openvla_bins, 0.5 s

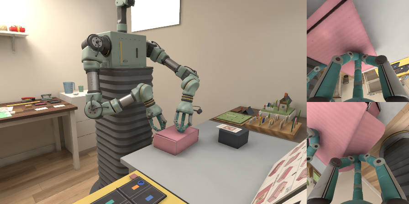R 49 154 1020, 42 90 11, -68 23 69, 3, tips 0 -7 144, 9 5 147, -9 5 147. L 141 145 940, -21 98 -2, 74 15 -65, 0, tips 0 8 144, 6 0 143, -4 -1 145. Base. Camera 1236, 1 -97 -22

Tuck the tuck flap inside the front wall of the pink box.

132 133 125 128 128 128 28 128 125 129 128 128 128 128 128 128 129 127 127 128 128 128 48 128 128 128 128 128 128 128 128 128 128 128 128
